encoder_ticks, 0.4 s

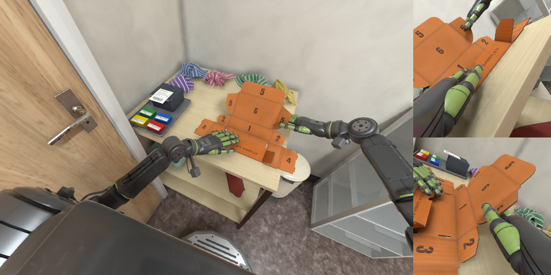R joints 52 35 -49 68 102 -58 -46, 580 -140 832, -2 36 -93, 53 80 30, 28, tips 55 104 74, 26 143 97, 4 150 106, -18 145 97, -40 123 85. L joints 4 28 -21 115 41 -49 -14, 447 105 770, 28 -22 -93, -70 62 -36, 30, tips 56 -104 74, 27 -144 96, 4 -154 101, -18 -145 97, -40 -123 85. Torso joints 372. Base. Camera 91 25 1335, 59 22 -78, 35 -94 0
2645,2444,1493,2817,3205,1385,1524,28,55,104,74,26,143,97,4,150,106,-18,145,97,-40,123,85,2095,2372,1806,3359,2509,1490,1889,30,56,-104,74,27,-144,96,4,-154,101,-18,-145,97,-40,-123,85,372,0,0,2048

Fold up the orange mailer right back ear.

2646,2454,1506,2826,3271,1285,1542,29,55,104,75,28,145,95,4,153,102,-18,145,97,-40,123,85,2107,2370,1792,3341,2504,1452,1894,15,56,-104,73,25,-136,105,10,-136,117,-18,-145,98,-40,-123,86,372,0,0,2048
